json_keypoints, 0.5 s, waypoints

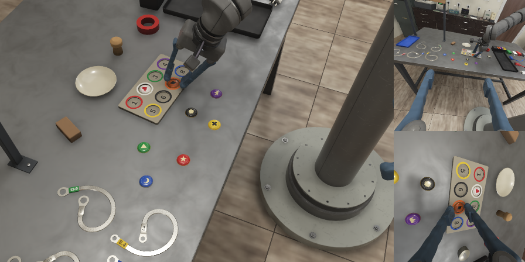R 516 -285 31, 27 -32 -91, 60 -68 42, 26. L 430 184 232, 41 -79 -46, -88 -47 1, 124. Camera 920 271 776, -37 -44 -82, -77 63 1
{"right": {"points": [482.7, -247.2, 139.6, 502.0, -269.7, 21.1, 529.4, -301.2, 40.5]}, "left": {"points": [380.3, 278.6, 287.3, 366.0, 150.6, 232.6, 493.4, 217.6, 231.8]}}

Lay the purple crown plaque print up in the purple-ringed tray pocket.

{"right": {"points": [489.9, -255.2, 146.5, 509.0, -277.8, 28.0, 536.4, -309.3, 47.3]}}
